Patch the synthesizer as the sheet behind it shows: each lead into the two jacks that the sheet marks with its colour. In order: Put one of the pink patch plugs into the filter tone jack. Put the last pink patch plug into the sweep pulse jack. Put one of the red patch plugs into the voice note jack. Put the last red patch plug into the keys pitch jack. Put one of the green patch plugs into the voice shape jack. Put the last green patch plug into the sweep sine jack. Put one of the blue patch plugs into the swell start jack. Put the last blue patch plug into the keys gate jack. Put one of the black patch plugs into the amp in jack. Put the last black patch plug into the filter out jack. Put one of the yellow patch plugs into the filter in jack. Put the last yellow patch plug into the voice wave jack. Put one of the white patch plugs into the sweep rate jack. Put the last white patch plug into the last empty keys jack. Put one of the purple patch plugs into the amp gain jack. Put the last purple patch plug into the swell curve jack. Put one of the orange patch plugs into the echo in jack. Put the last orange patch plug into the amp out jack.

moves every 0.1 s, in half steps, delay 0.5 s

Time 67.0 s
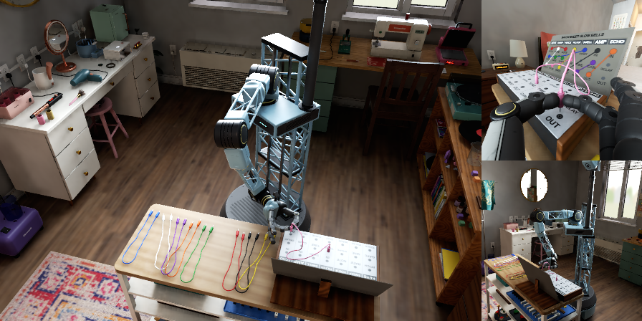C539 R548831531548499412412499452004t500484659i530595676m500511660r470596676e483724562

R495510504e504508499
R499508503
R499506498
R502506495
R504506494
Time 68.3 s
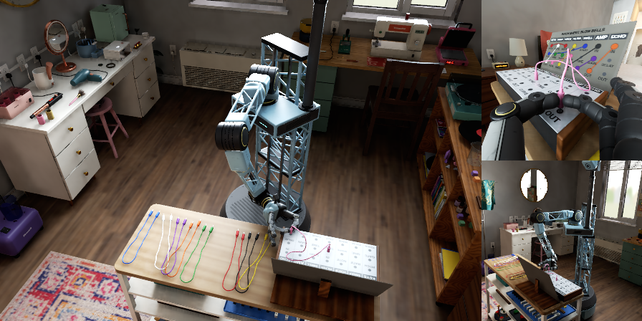C539 R548834531548500412412500452004t500484659i530595676m500511660r470595676e484726562

hold
hold
hold
hold
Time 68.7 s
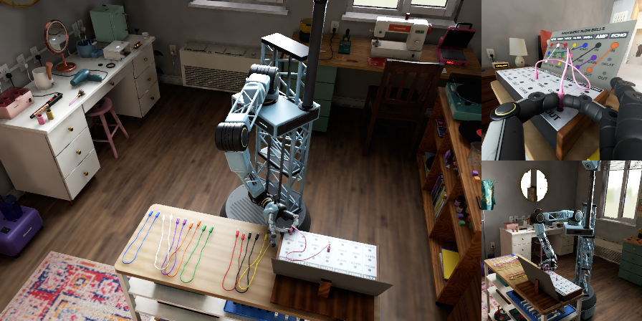C539 R548835531548500412412500452004t500484659i530595676m500511660r470595676e484727562

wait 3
R498502501t500513492m500479486
Rt500505498m500492496
Rt500499500m500500501
Rm500501500
Rt500499500
Rt500498500m500502500
Rt500496500m500504500
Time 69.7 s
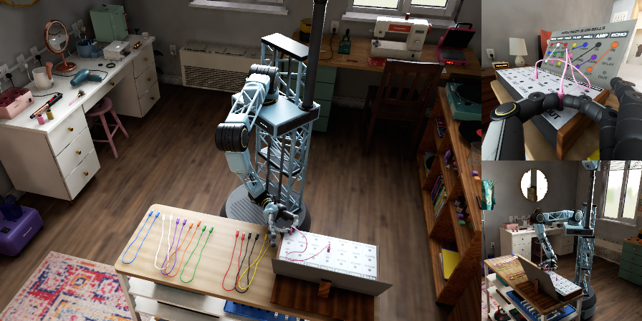C539 R548835531548500412412500452004t500484659i530595676m500511660r470595676e484728562

Rt500492500i500510495m500507500r500510495
Rt500494499i500517491m500507499r500519490
Rt500497499i500517490r500523486
Ri500516489r500515490
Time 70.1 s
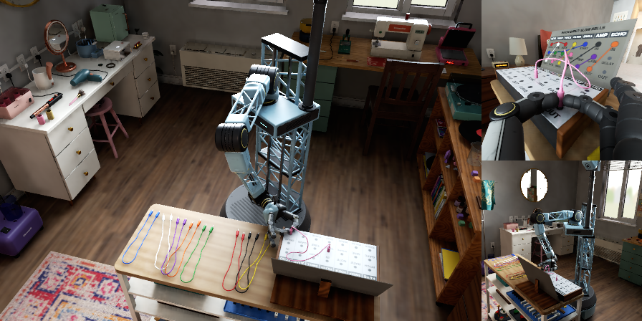C539 R548836531548500412412500452006t500483659i530595676m500512661r470595676e484728562

Ri500514490
Ri500510492r500505496
R500500500503500501500i500506495r500505496
R500500500508500504500r500505495
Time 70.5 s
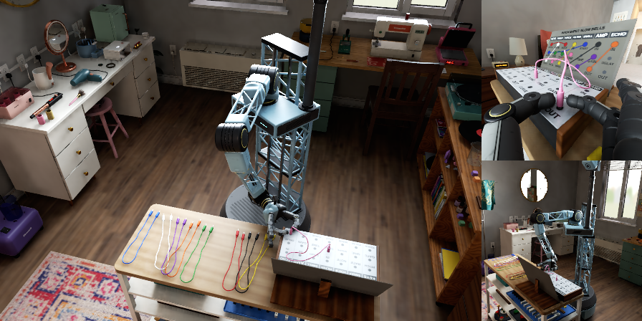C539 R548836531547500412412500453019t500477658i530607670m500519660r470609669e484728562

R502498499519500510500r500504496
R501496497529502517500r500504496
R501496497537502521500e530394500
R502498499540502522500
